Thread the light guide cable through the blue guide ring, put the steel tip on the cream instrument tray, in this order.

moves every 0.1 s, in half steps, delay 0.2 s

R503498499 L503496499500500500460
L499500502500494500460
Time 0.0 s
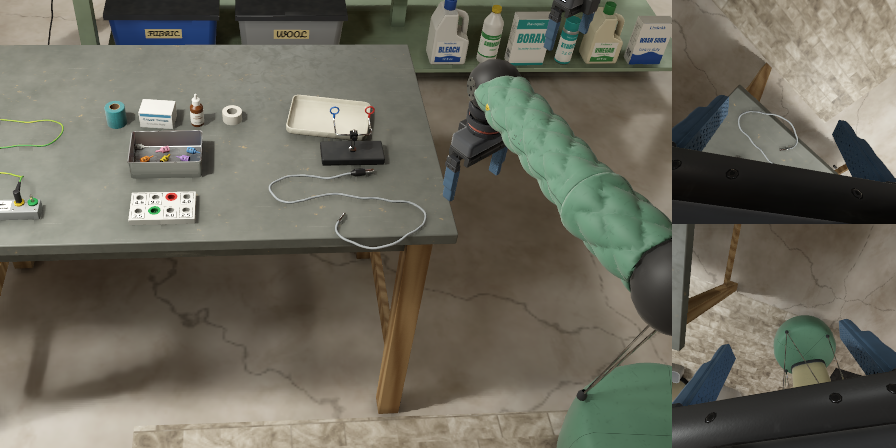C545 R640744640500600500578500562110e749709700 L573748521500600500422500437110e611677401

L491508506500486500460
L481516514500476500460
L474522519500466500472
L468526520500462500500
L467526521501460503500
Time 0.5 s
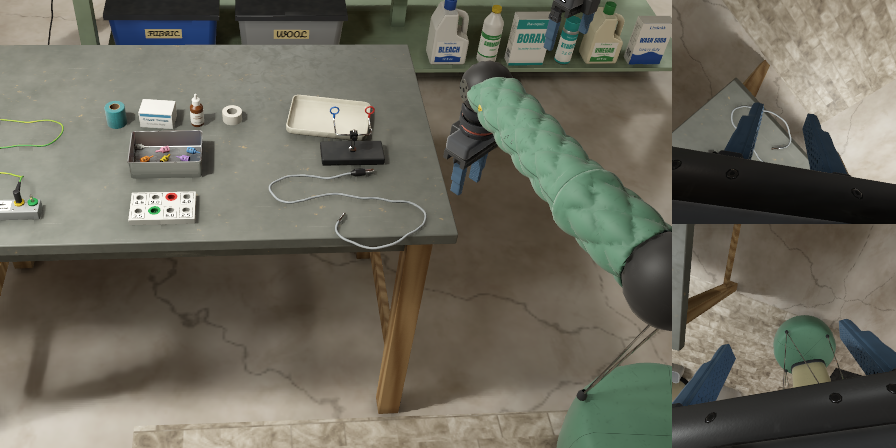C545 R640744640500600500578500562110e749709700 L569751523501600500431500428036e608677403

L467526521501460503500
L470526521500460500500
L470526521500460500500
L468526520502460501500
L468524520502462501500e463504538
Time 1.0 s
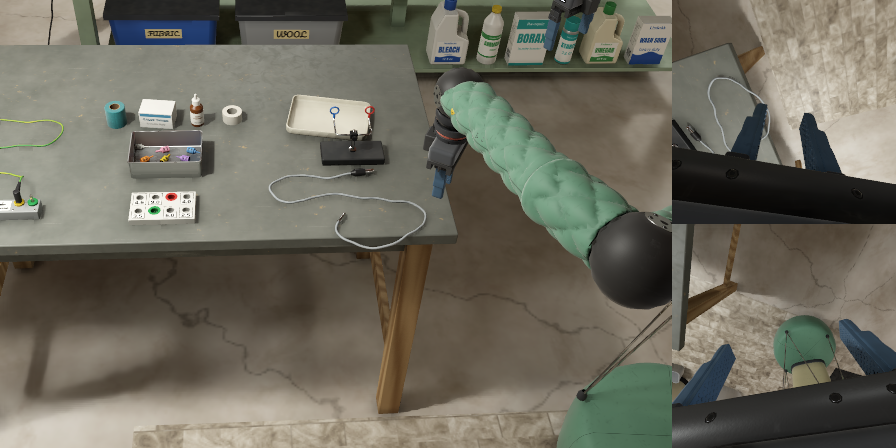C545 R640744640500600500578500562110e749709700 L560759529501600500461500408036e601676411

L468526520500462500500
L469526523499460502500
L467528521501458503500
L467524521502460501500
L468524520502462501500
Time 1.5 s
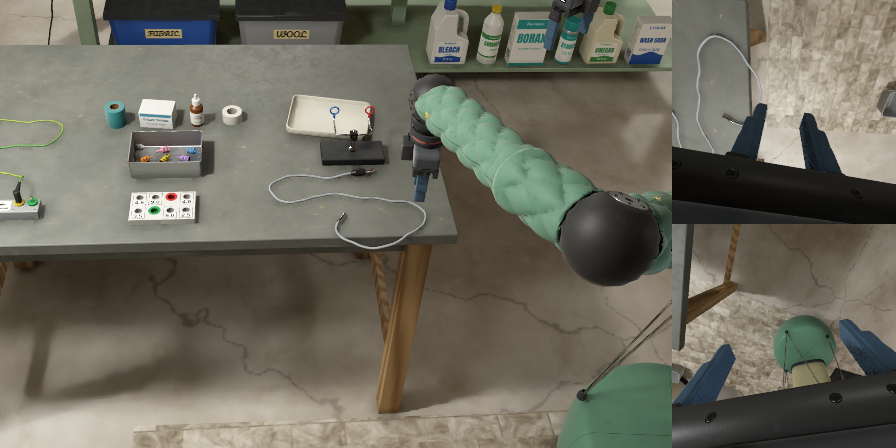C545 R640745640500600500578500562110e749709700 L551767535500600499497499400036e593676419

L470526521500462500500
L467526521500460500500
L467526521502460501500e471494552
L467526521501460503500e471492555
L470524521501462503500
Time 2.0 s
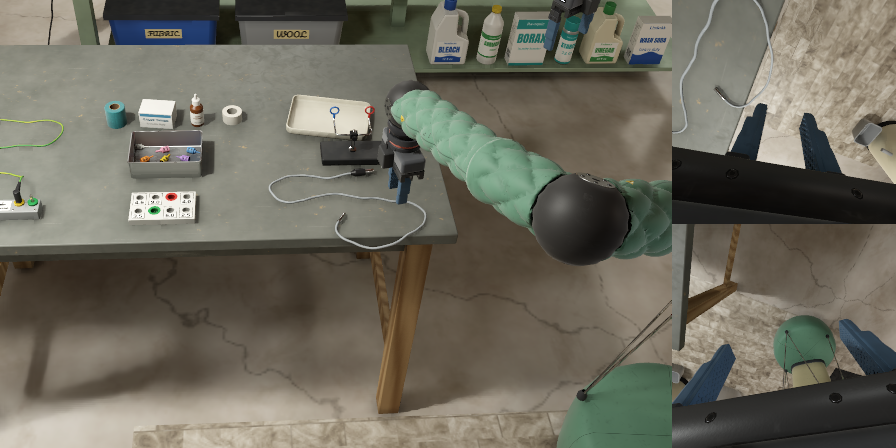C545 R640745640500600500578500562110e749709700 L541775540501600500533500405036e586677428

L467530521500460500500
L464532522500460500500
L464536522500460500500
L463538524501460503500
L463542524501460503500
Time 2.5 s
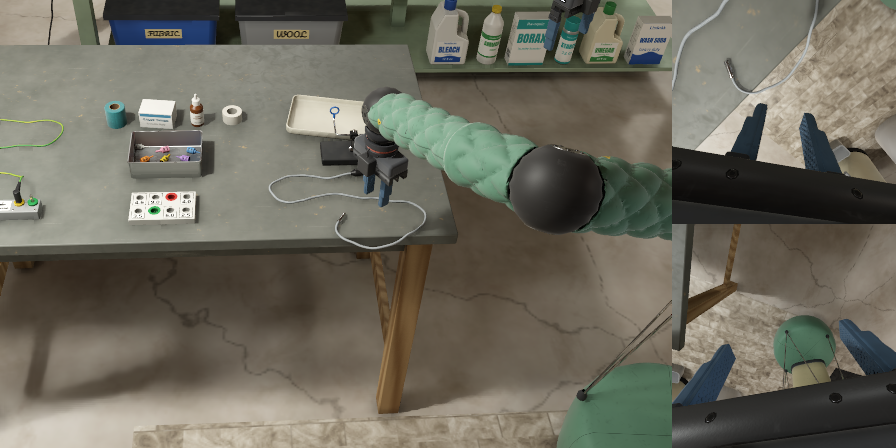C545 R640745640500600500578500562110e749709700 L532783546501600499564499423036e580675440

L462548525502460501500
L458554528502460501500
L459556526502462501500
L463552524500466500500e468516579
L471540519500474500500
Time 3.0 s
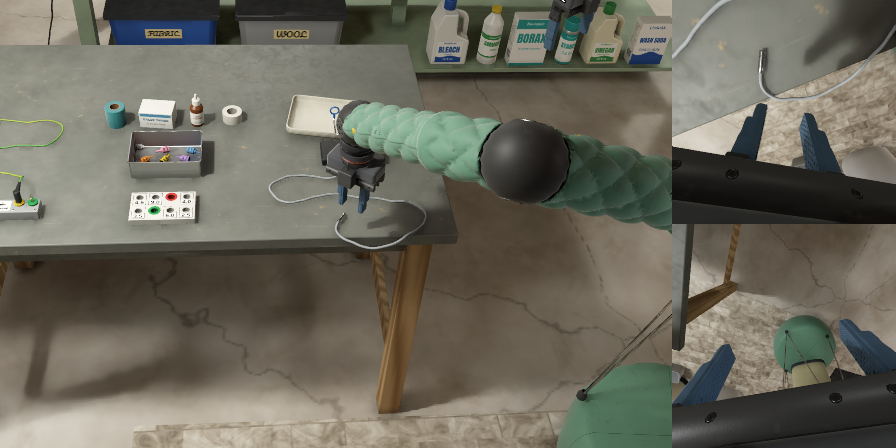C545 R640744640500600500578500562110e749709700 L520797553500600500587499451036e573677455

L480528513501482503500
L491514506501490503500
L498502503
hold
hold
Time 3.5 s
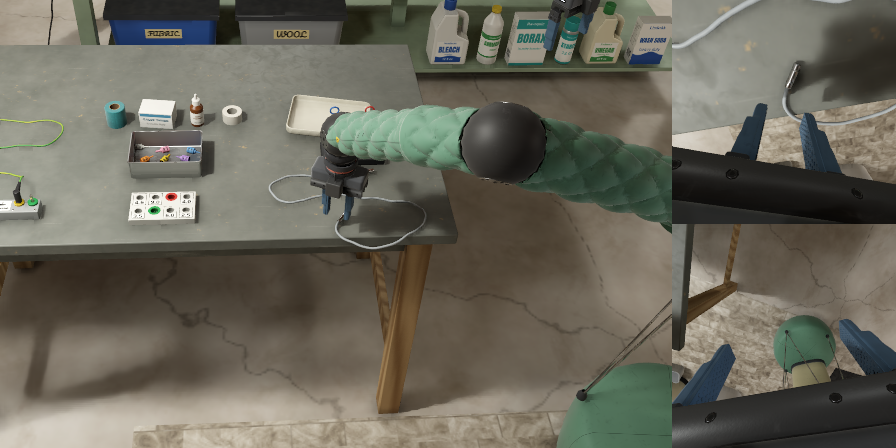C545 R640745640500600500578500562110e749709700 L514806557500600499595499468036e568679466

hold
hold
hold
L505492496
hold
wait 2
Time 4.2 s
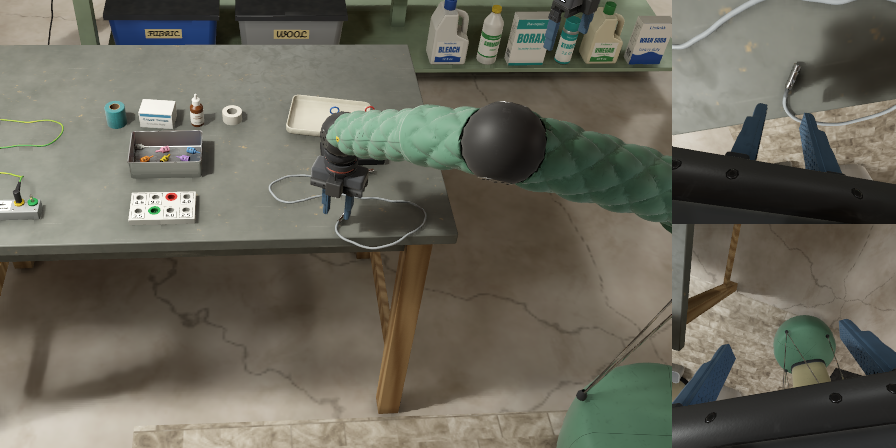C545 R640745640500600500578500562110e749709700 L514806557500600500595500468036e568679466

L503504499500498500485
L503512499
L503524499502498501500
L503530499502498501500
L504534498
L503530499500498500500
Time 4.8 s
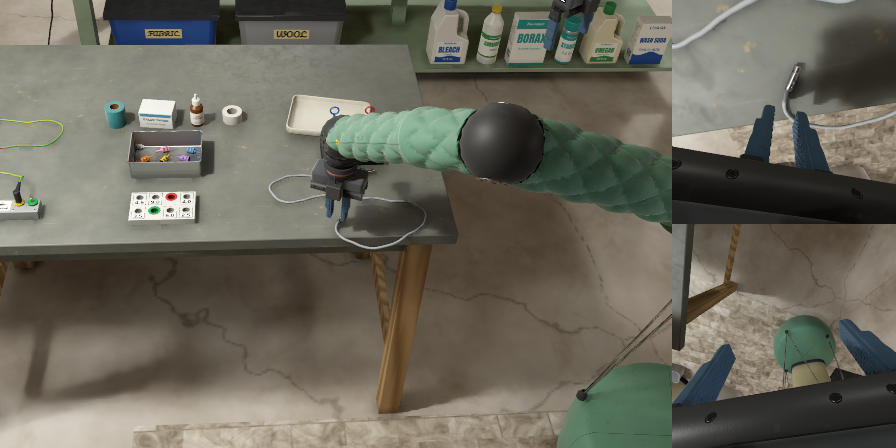C545 R640745640500600500578500562110e749709700 L514809557500600500595500469021e568680467

L503526499
L503516499
L504508498
hold
hold
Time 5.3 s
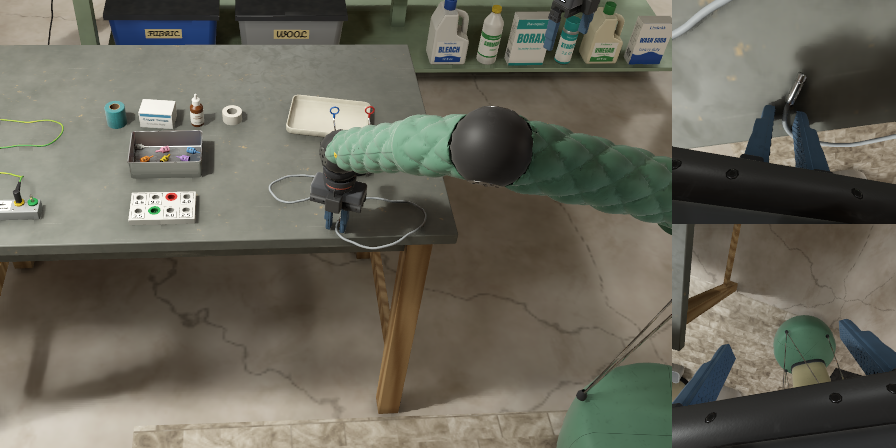C545 R640745640500600500578500562110e749709700 L514817557500600500595500470021e565683470

L503500499500500500480
hold
hold
hold
hold
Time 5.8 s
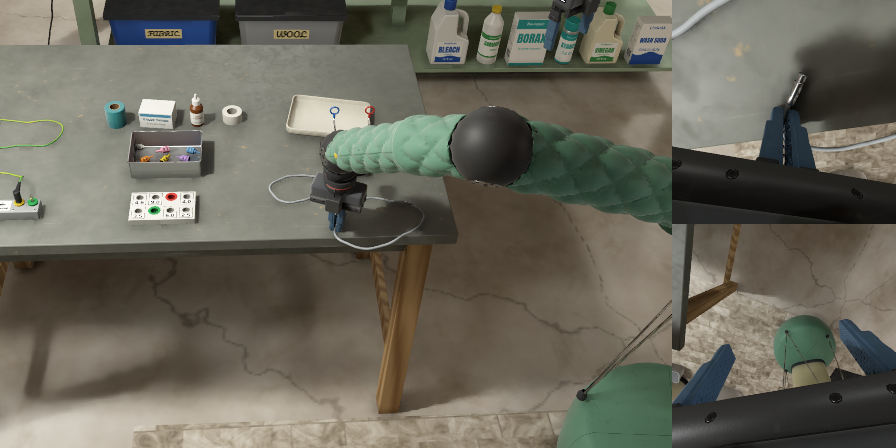C545 R640745640500600500578500562110e749709700 L514817557500600500595500470004e565683470

hold
L503478502500498500500
L502452508500496500500
L502420518500492500500
L505404529500490500500
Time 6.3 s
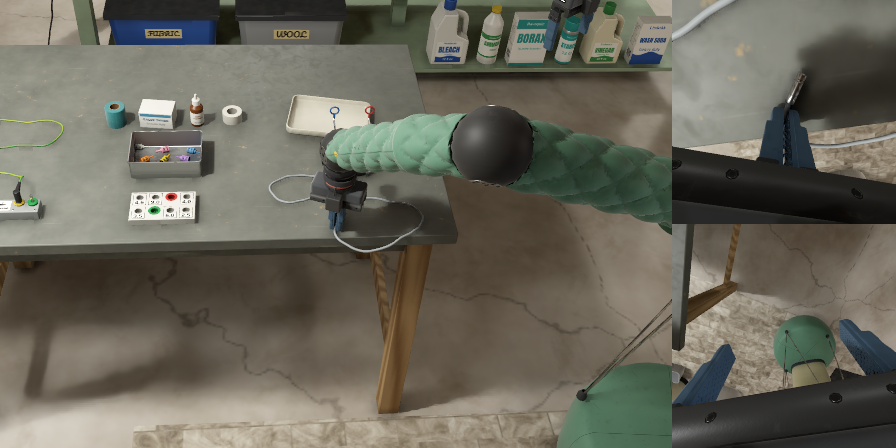C545 R639745640500600500578500562110e749709700 L514815558500600500596500471004e566683470

L503412554500486500500
L502436578500482500500
L502464597499480502500e493482610
L502482604500480500500e492492619
R503496499 L501488608500480500500
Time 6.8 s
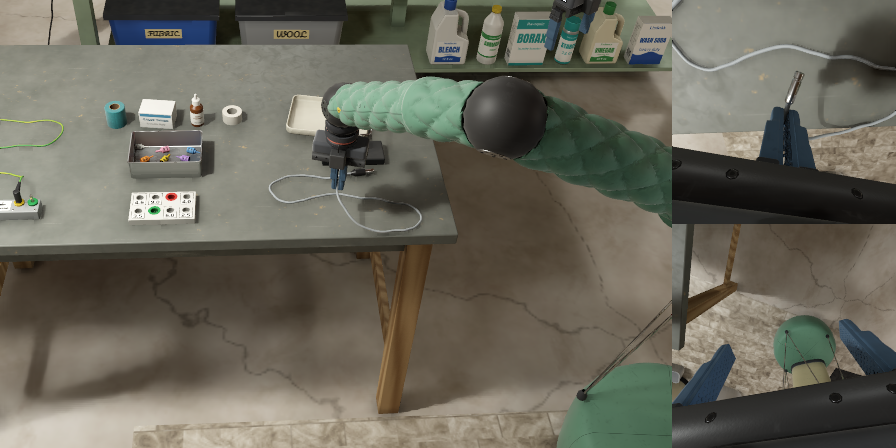C545 R640744640500600500578500562110e749709700 L514796571500600500599500483004e569674475

L501488605502480501500
L503488602502480501500
L502488599502480501500
L502492597502484501500e486542591
R503498499 L499496583502490501500e484550573
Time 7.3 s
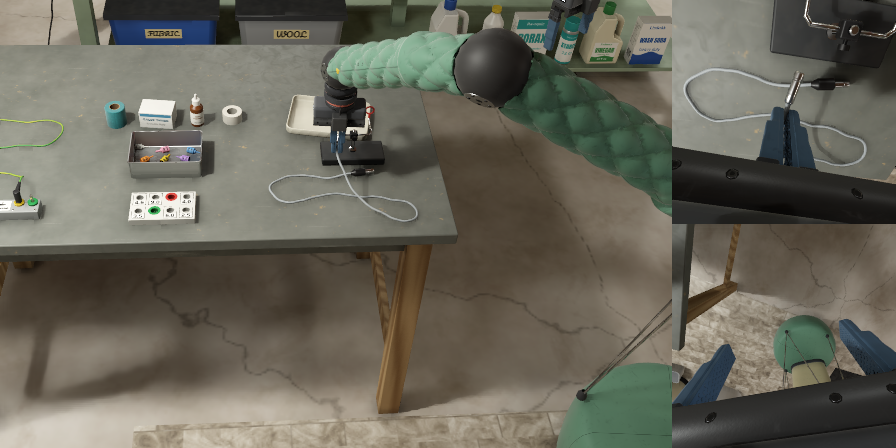C545 R640744640500600500578500562110e749708700 L514794599501600500600500502004e569671502

L497502560500494500500e488544562
L499500542502496501500e493532555
L501498520e495524537
Le495518526
hold
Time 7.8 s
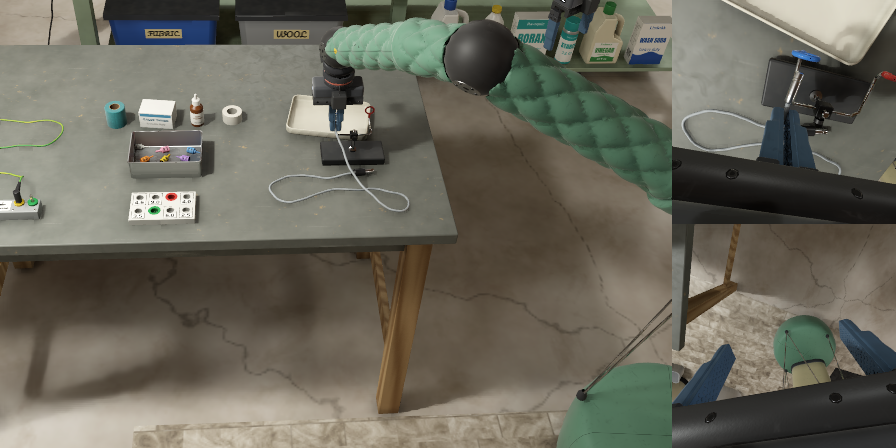C545 R640744640500600500578500562110e749708700 L513795616500600500600500509004e567677517

hold
hold
hold
L503496499
hold
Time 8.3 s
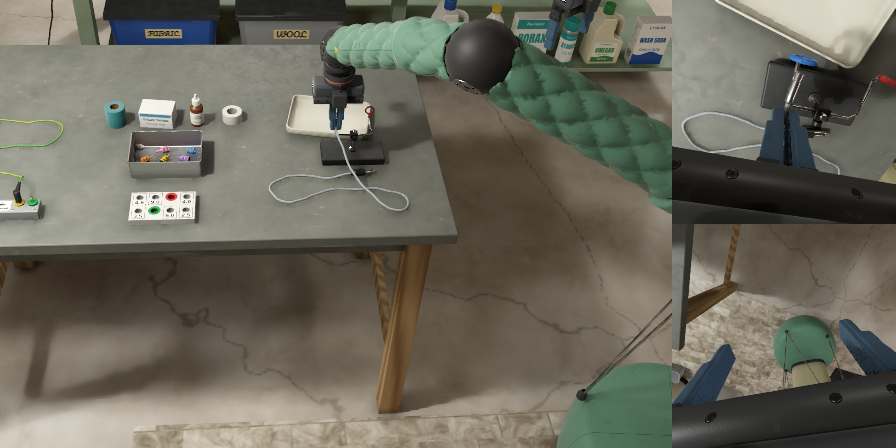C545 R640744640500600500578500562110e749708700 L513795617500600501600500509004e567677518

L503494499
L501490503
L499488509497500501500
L501490513
L502496516
L503498521
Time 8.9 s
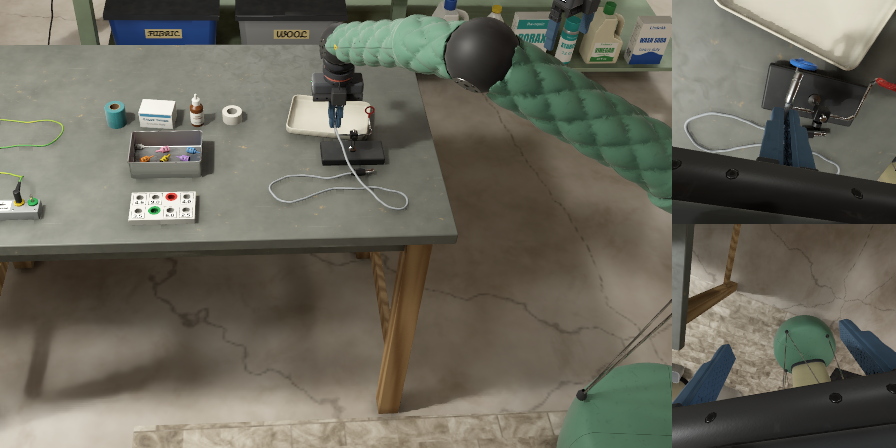C545 R640744640500600500578500562110e749708700 L513794618500600500600500509004e568677519

L503500528
L504498531
L505498529
L505498525e494534534
L504498517e489538524
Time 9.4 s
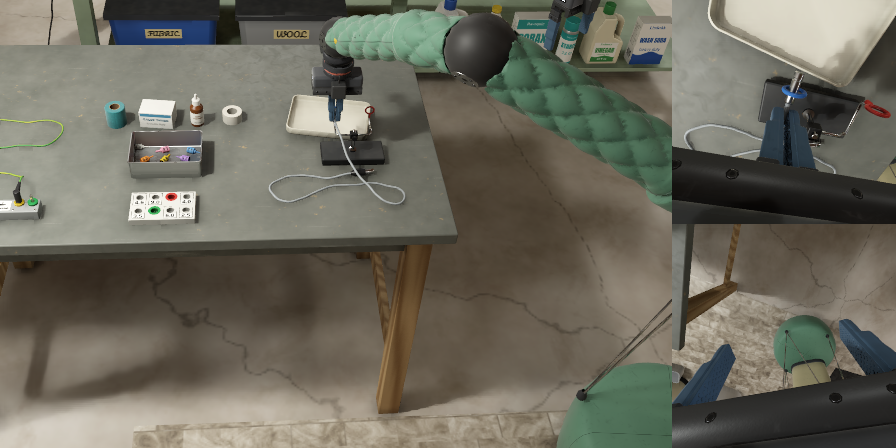C545 R640744640500600500578500562110e749708700 L512794625500600499600500509004e568679525

L502498508e487538516
L503500502500500500524e488536511
R503498499
hold
hold
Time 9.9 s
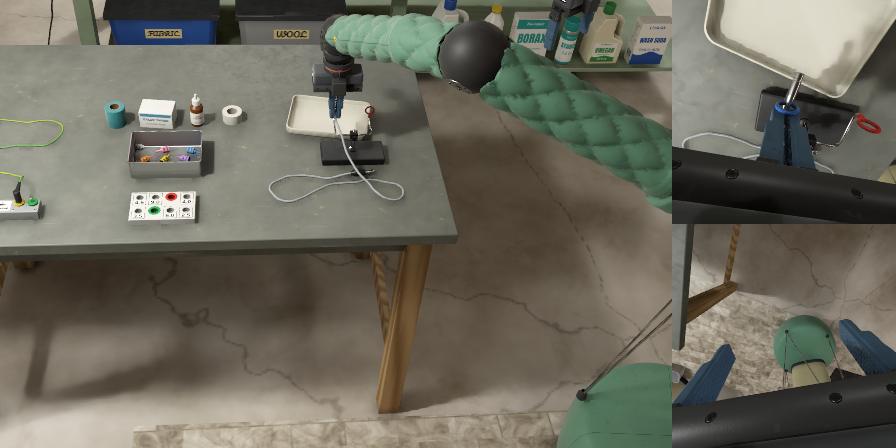C545 R640744640500600500578500562110e749708700 L513795628500600499600500509008e567683526

L503494499
L501488498
L501478498
L503470499
L504466498
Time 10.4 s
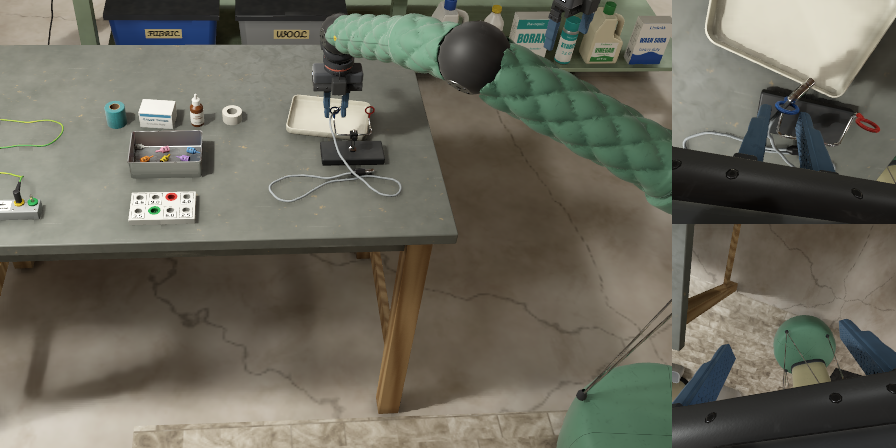C545 R640744640500600500578500562110e749708700 L513794628500600499600500509028e566683526

L504476498
hold
hold
hold
hold
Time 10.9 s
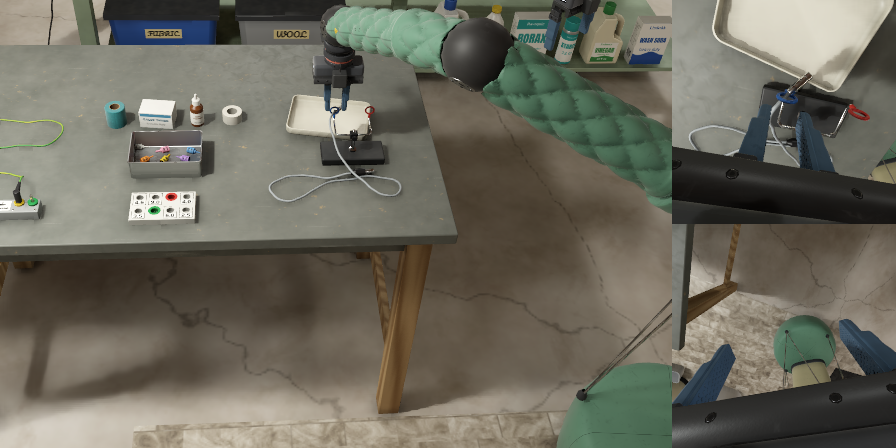C545 R640744640500600500578500562110e749708700 L513789628500600499600500509028e567681524

L504494505502506501496
L505494510504516501500
L508494517507524500500
L509496520507530500500
L509496523507532500500
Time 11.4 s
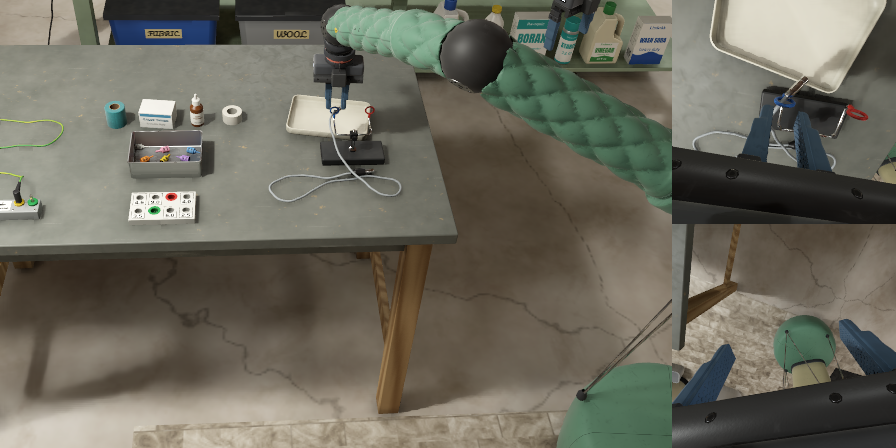C545 R640744640500600500578500562110e749708700 L513789629500600501600500502024e567681524

L509496523507532500500
L509502523508530498500
L510512518508528498500
L506524509
L502528504502506501500
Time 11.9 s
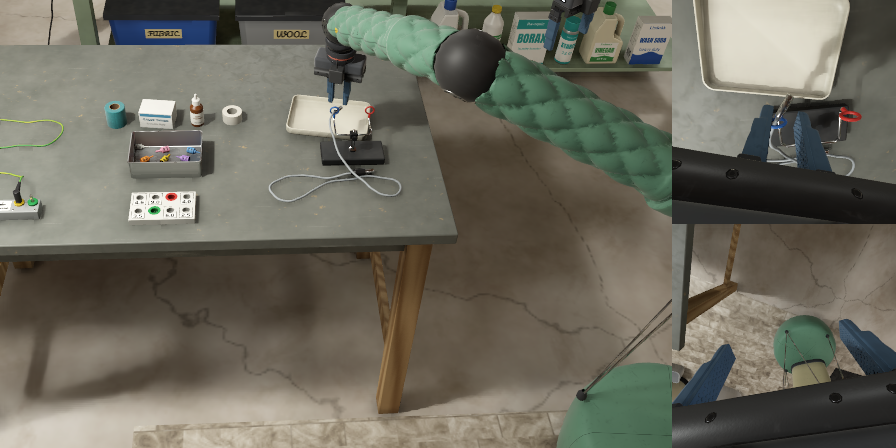C545 R640744640500600500578500562110e749708700 L515790635502600508597500474024e565686524

L502524501
L503518499500500500500
hold
L503500499
hold
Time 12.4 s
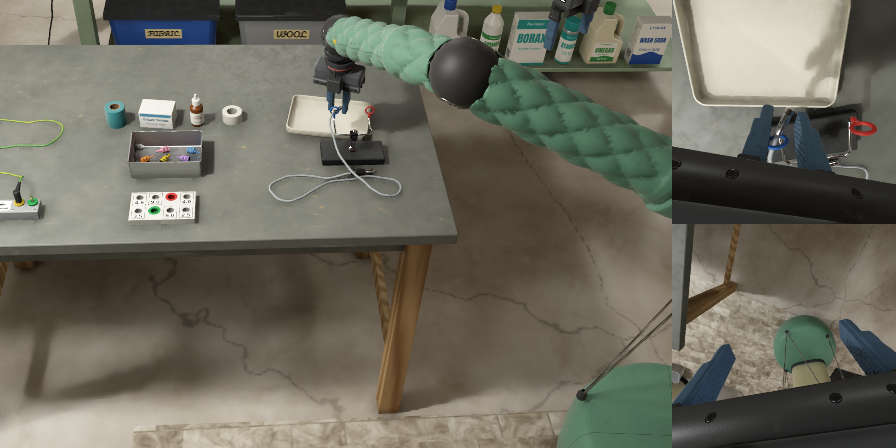C545 R640744640500600500578500562110e749708700 L515797636503600509595500469024e563690525

L503496499500500500476
hold
hold
hold
L504496498
hold
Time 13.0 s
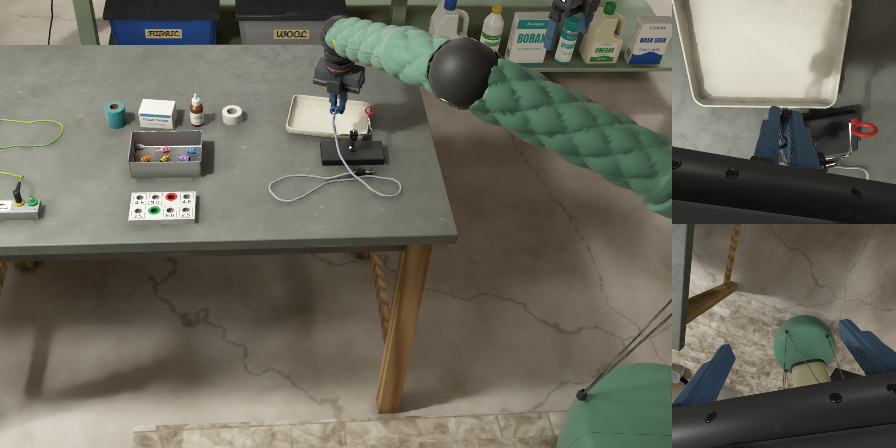C545 R640744640500600500578500562110e749708700 L515797636503600509595500469008e563691525

hold
hold
L505494515504494501500
L505492532511486502500
L502490552515478503500
L496488564519474503500
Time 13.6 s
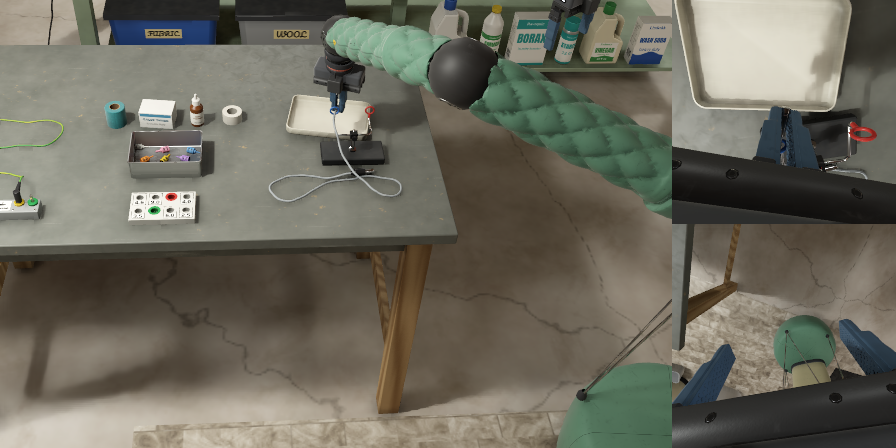C545 R640744640500600500578500562110e749708700 L515797638503599511596501472008e563691525

L486486572521472504500
L478484567520472506500
L477486557517478506500
L484486542513484506500
L494490520
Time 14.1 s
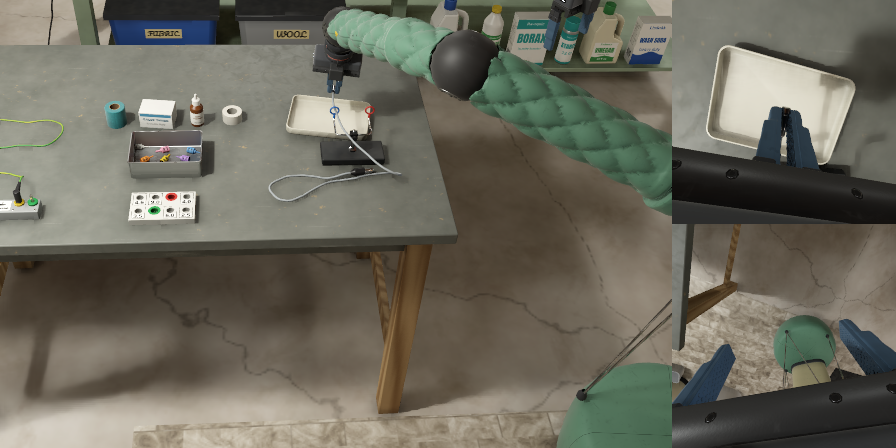C545 R640745640500600500578500562110e749708700 L511795655495596527600506496008e565692532

L499492504503496502500
hold
L503496499
hold
hold
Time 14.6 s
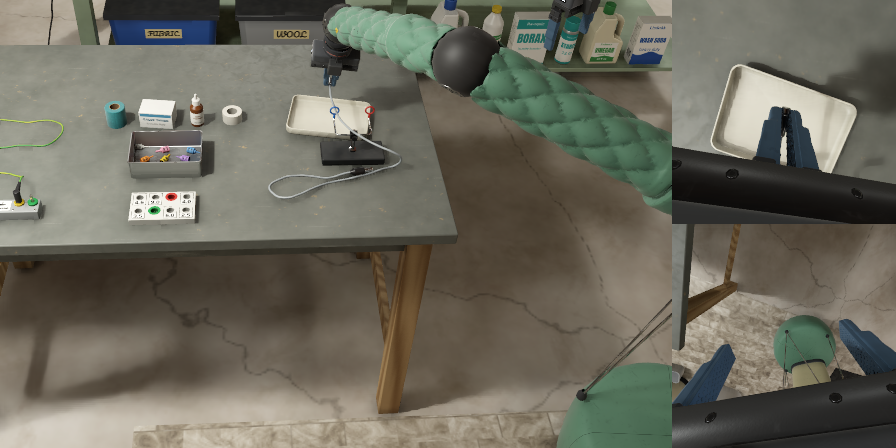C545 R640744640500600500578500562110e749708700 L509794659491595531600509501008e566691535

R503502499 L503500499
R503512499e493526500 L504512498e496544517
R503530499e493542500 L504528498e496562517
R503546499e494556501 L501546498e497572519
R503550499e494556501 L502548501e497568522
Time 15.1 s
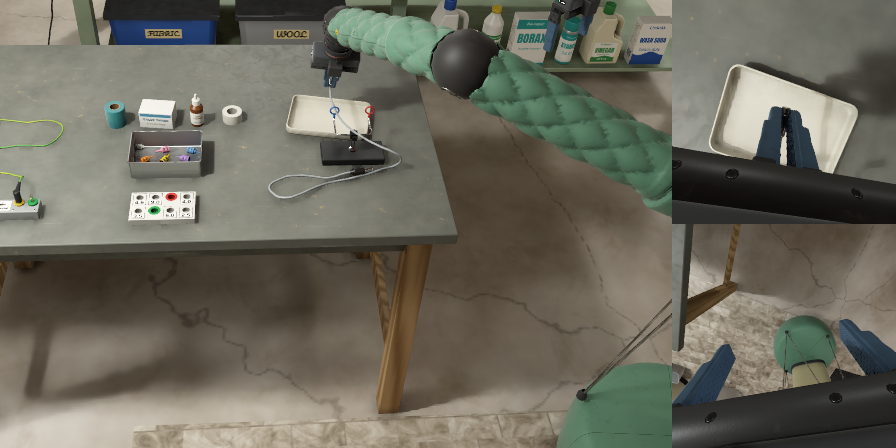C545 R640746640500600500578500562110e749709700 L509795659491595531600509501008e566693535

R503544499e494552501 L504542501e499564521
R504538498e494552501 L506536499e500564519
R504536498e493552500 L503534499e500564519
R504540498e494554501 L504540498e499568521
R503534499e494548498 L503532499e500562519
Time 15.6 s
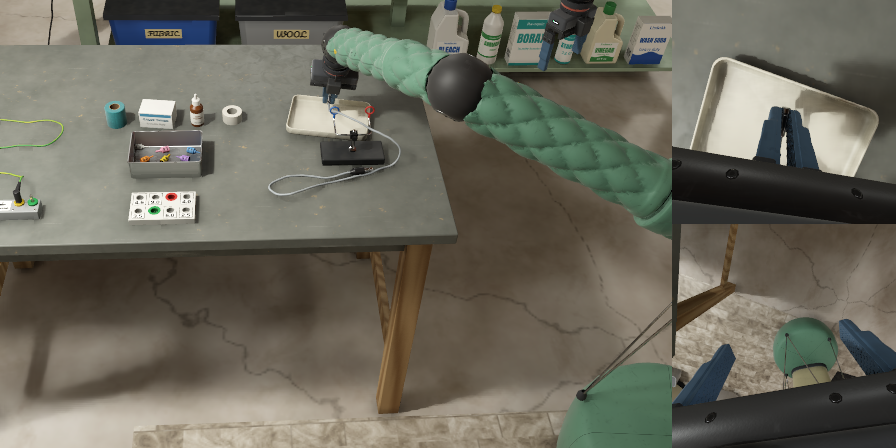C545 R640759640500600500578500562110e749721700 L509809659491595531600509501008e565705535

R502516501e494534498 L503514499e501548517
Le500532519
hold
hold
hold
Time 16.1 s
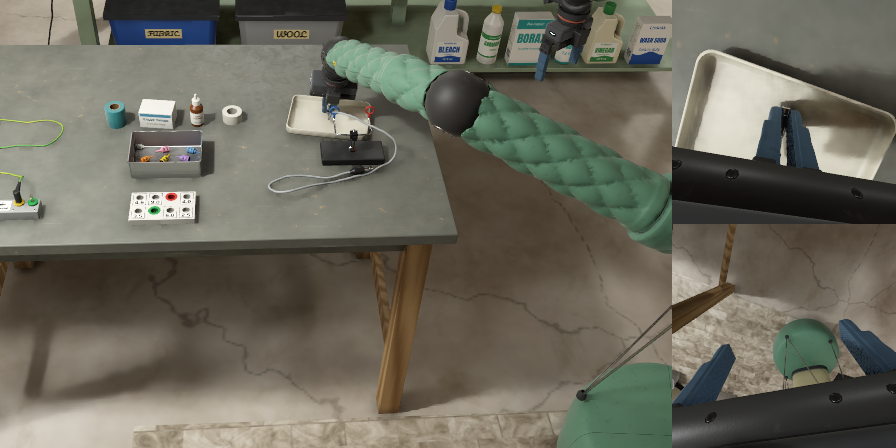C545 R640765640500600500578500562110e749729700 L509815659491595531600509501008e566713535

L502502501
L502504501500500500510
L503502499500500500508
hold
hold
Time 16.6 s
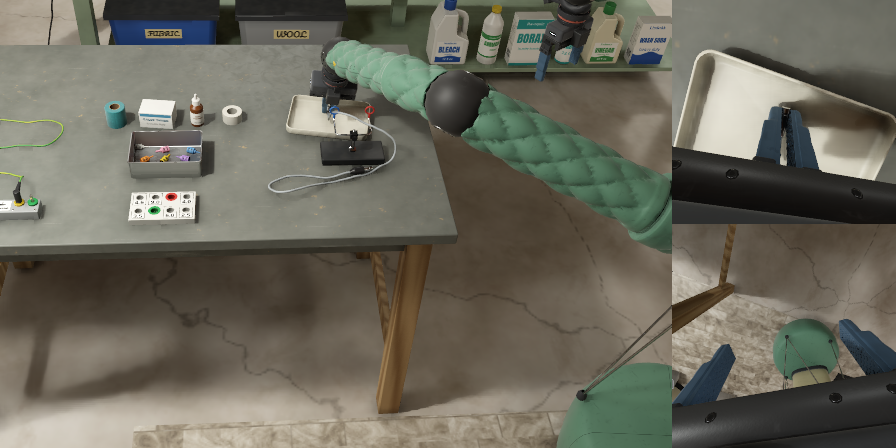C545 R640765640500600500578500562110e749729700 L509815659492595531600508501008e565713535

L501496498
R503498499 L501474498
L503448499500500500510
L504414501
L504396498499500502524
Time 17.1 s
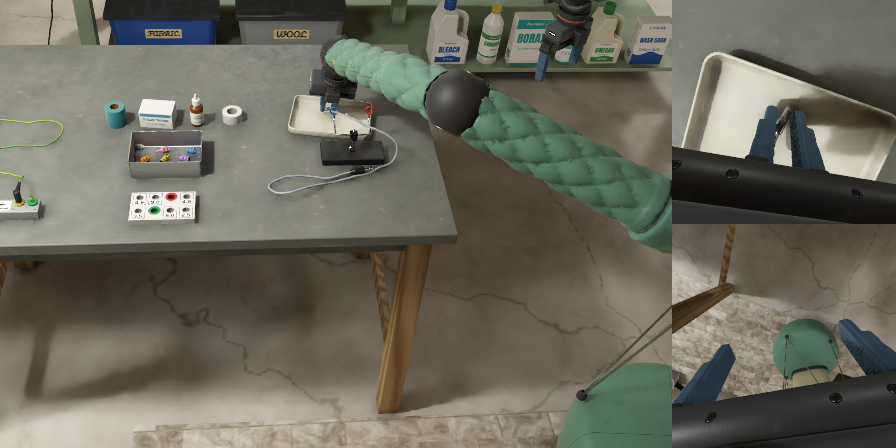C545 R640765640500600500578500562110e749729700 L509813659492595531600508501016e566713535

L504386498
L505392496500500500530
L511396479496500499500
L521412454488500497540
L535432427483500494540
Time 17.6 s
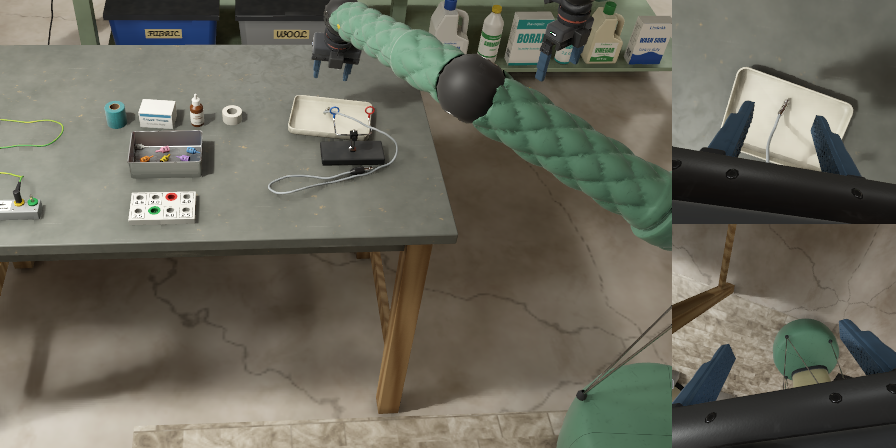C545 R640765640500600500578500562110e749729700 L510787658491595531600509501070e569702531

L544458410478498493500
L548470397476498494500
L548474397476500494500
L544478407478500493500
L539480418480500494500
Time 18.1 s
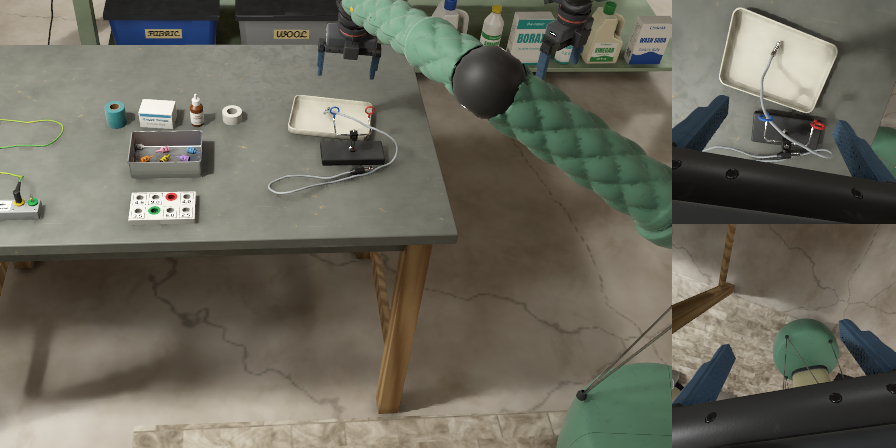C545 R640765640500600500578500562110e749729700 L519774637496599514600504501110e572689517

L530484436483500496500
L524488456488500497500
L514492478
L505496492
hold
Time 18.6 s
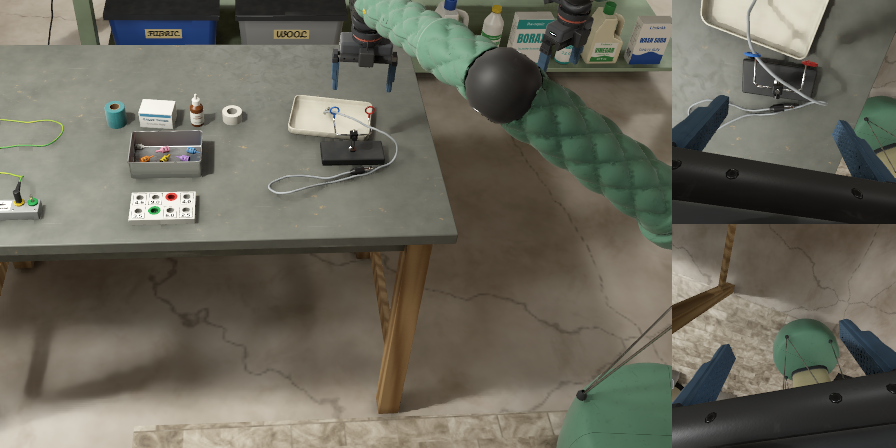C545 R640765640500600500578500562110e749729700 L527770621500600501600500501110e575682506

hold
hold
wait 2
L503496502
hold
hold
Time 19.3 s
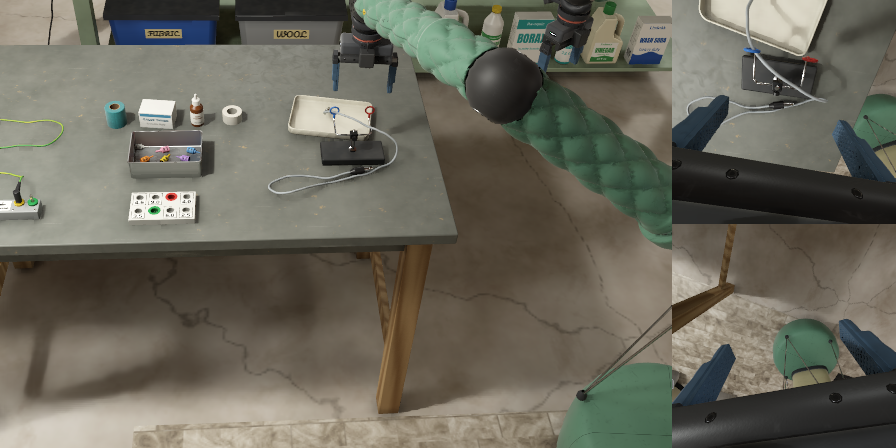C545 R640765640500600500578500562110e749729700 L527770620500600501600500501110e575682505

hold
hold
hold
hold
hold
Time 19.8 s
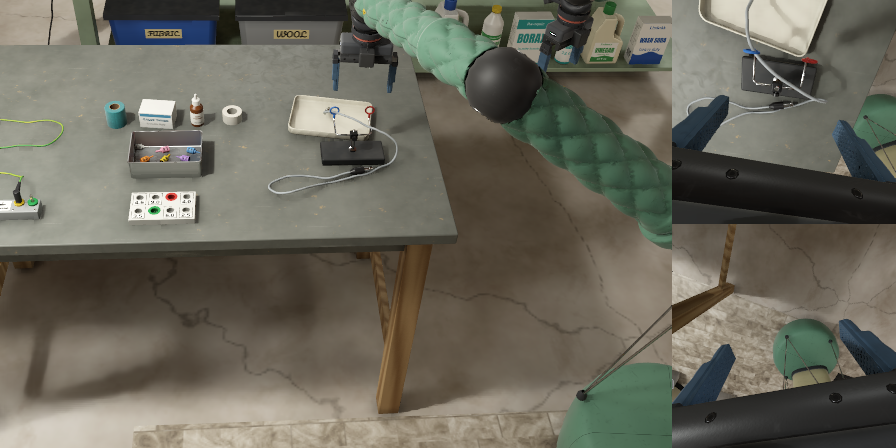C545 R640765640500600500578500562110e749729700 L527770621500600501600500501110e575682506

hold
hold
hold
hold
hold
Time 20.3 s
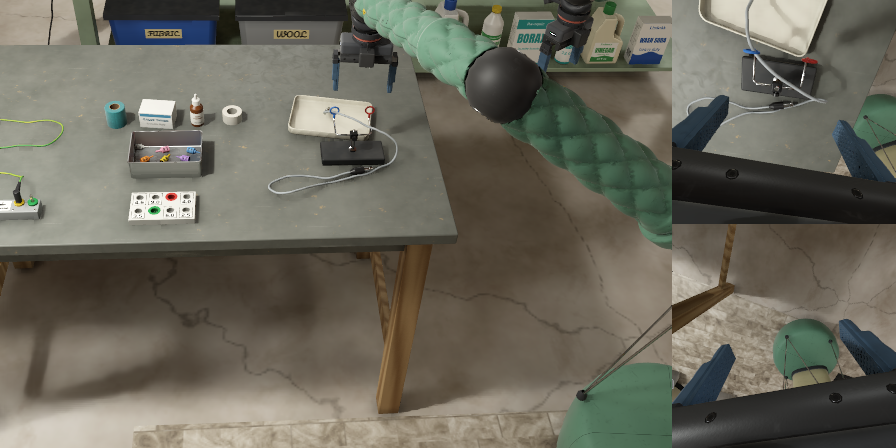C545 R640765640500600500578500562110e749729700 L527770621500600501600500501110e575682506

done
